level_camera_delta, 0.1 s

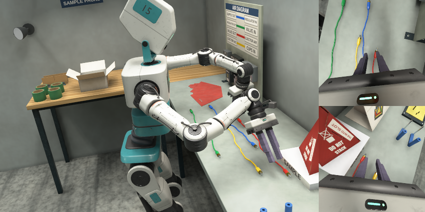R 368 714 1026, 23 83 -51, -87 -6 -50, 32. L 325 718 1502, -11 94 32, 87 -6 48, 32. Base. Camera 795, -5 39 92, 99 12 0

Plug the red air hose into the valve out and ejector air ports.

R518502504497517495500 L507502504504517505500 B500500500
